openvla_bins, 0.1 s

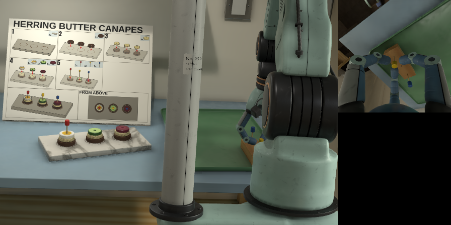R 230 80 1418, -6 94 34, -58 -31 75, 20, tips 0 -18 133, 16 10 133, -15 9 133. Base. Camera 604, 7 -94 -34

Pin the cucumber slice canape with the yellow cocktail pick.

128 128 128 128 128 128 21 128 129 128 127 127 128 130 127 128 128 128 128
